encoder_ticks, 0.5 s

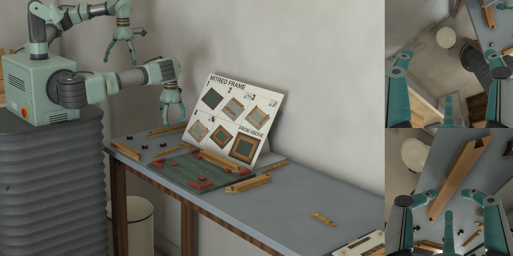R joints 95 3 -107 59 -106 94 -65, 596 -3 49, -1 0 -100, 0 -100 0, 55, tips 0 -35 147, 31 18 147, -30 17 147. L joints 121 38 -101 84 -111 125 -88, 521 245 290, 0 0 -100, 0 -100 0, 142, tips 0 82 147, 71 -41 147, -71 -41 147. Torso joints 312. Base. Camera -767 -1906 816, 58 75 -32, 79 -61 1
3124,2084,836,2716,847,3120,1311,55,0,-35,147,31,18,147,-30,17,147,3420,2480,901,3005,782,3475,1046,142,0,82,147,71,-41,147,-71,-41,147,312,0,0,2048

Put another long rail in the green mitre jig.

3112,2075,833,2700,841,3107,1311,55,0,-36,146,30,18,146,-30,17,147,3419,2480,901,3004,782,3475,1045,142,0,82,147,71,-41,147,-71,-41,147,312,0,0,2048
